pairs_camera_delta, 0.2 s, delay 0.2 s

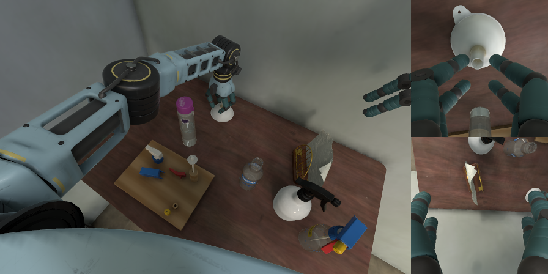R 346 -30 331, -16 46 87, -90 -43 6, 112, tips 19 -66 131, 19 66 131, -19 66 131, -19 -66 131. L 54 -120 731, 0 53 85, 70 60 -38, 23, tips 19 19 131, 19 -20 131, -19 -20 131, -19 20 131. Base. Head 14 58. Camera 625, 0 -53 -85

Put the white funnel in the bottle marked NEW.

R: thumb thumb_x=+0 thumb_y=+0 thumb_z=+0 index index_x=+0 index_y=+0 index_z=+0 middle middle_x=+0 middle_y=+0 middle_z=+0 ring ring_x=+0 ring_y=+0 ring_z=+0 | L: position x=+0 y=+0 z=+0 grip=-14 thumb thumb_x=+0 thumb_y=-8 thumb_z=+0 index index_x=+0 index_y=+7 index_z=+0 middle middle_x=+0 middle_y=+7 middle_z=+0 ring ring_x=+0 ring_y=-7 ring_z=+0
